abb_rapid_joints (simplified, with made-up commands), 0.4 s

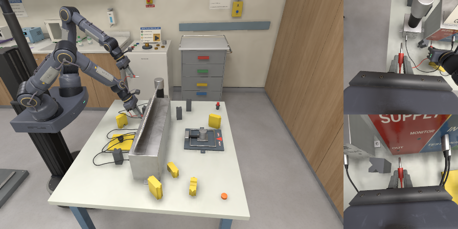R joints -18 55 -3 91 -65 26 71, 597 -70 873, 45 -2 -89, -3 -100 0, 13. L joints -39 25 -26 102 -24 35 28, 530 122 1057, 45 -2 -89, -4 -100 0, 13. Torso joints 544. Base. Camera 894 -1081 1574, -8 82 -57, 100 7 -4
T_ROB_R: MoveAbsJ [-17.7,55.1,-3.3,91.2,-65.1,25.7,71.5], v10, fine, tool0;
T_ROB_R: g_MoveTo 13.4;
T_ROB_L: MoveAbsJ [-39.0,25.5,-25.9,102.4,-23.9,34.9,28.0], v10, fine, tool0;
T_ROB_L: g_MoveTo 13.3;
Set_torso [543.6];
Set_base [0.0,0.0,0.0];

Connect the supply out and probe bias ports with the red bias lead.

T_ROB_R: MoveAbsJ [-16.4,56.1,-1.9,88.5,-63.6,27.0,68.6], v30, fine, tool0;
T_ROB_R: g_MoveTo 0.0;
T_ROB_L: g_MoveTo 0.1;
Set_base [-0.1,0.2,0.0];
